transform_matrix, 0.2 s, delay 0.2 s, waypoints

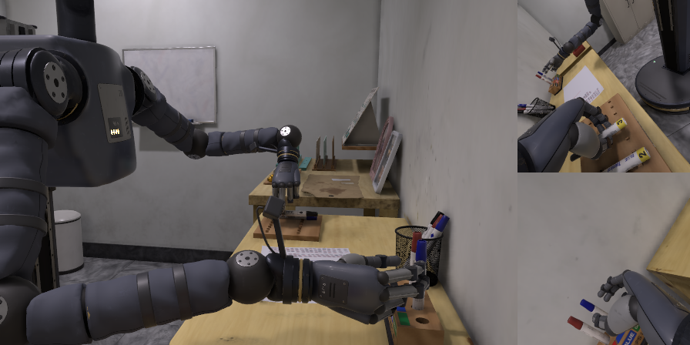R 637 -271 123, 82 58 -1, 57 -82 -3, 28, tips 15 25 125, 24 68 125, 6 68 126, -10 40 66, -21 39 60. L 451 310 53, 3 0 -100, 12 99 1, 10, tips 15 -34 124, 24 -59 125, 6 -59 125, -10 -41 57, -21 -41 52. Base. Camera 473 -867 354, -7 98 -16, 100 7 0
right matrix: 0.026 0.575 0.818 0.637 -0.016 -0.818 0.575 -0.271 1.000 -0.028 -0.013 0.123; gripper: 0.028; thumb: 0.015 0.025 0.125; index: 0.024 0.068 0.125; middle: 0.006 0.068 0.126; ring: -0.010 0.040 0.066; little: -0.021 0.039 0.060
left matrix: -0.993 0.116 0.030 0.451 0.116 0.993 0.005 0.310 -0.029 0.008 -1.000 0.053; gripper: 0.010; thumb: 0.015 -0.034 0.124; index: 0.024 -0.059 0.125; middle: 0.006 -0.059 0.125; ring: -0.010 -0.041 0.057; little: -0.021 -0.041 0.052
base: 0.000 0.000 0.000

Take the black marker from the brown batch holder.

right matrix: -0.020 0.637 0.770 0.614 0.016 -0.770 0.638 -0.274 1.000 0.025 0.005 0.136; gripper: 0.029; thumb: 0.014 0.024 0.125; middle: 0.007 0.069 0.126
left matrix: -0.982 0.133 0.136 0.453 0.131 0.991 -0.024 0.270 -0.138 -0.006 -0.990 0.064; gripper: 0.000; thumb: 0.018 -0.054 0.116; index: 0.022 -0.048 0.122; middle: 0.006 -0.049 0.120; little: -0.021 -0.041 0.051
